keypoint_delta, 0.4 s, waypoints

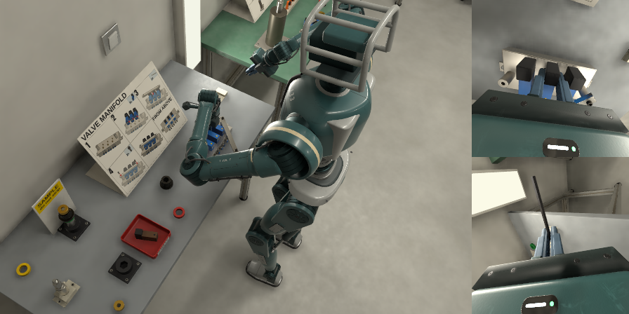R 145 1298 1276, -52 82 24, 73 58 -36, 5. L -25 1364 998, -1 100 1, 49 0 87, 22. Base. Camera 1419, 6 84 54, 100 -7 0

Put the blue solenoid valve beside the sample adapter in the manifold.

R500500500504502498497497502 L501500501506500513491500487 B500500500
